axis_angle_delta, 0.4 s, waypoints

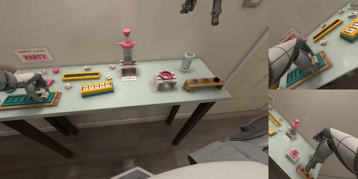R 439 -352 337, 0 0 -100, 100 0 0, 104, tips 9 -10 133, 25 112 135, 7 113 135, -11 113 131. L 581 234 43, 0 0 -100, -97 26 0, 24, tips 14 -23 134, 16 -79 136, 7 -47 78, -11 -44 69. Base. Camera 127 -28 448, 62 -24 -75, -35 -94 0

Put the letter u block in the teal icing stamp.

right position: 0.0 0.0 0.0
left position: 0.0 0.0 0.9; gripper: 2.6; thumb: 0.0 0.1 0.0; index: 0.0 -0.2 -0.1; middle: 0.0 0.0 0.2; ring: 0.0 0.1 0.2
base: 0.0 0.0 0.0
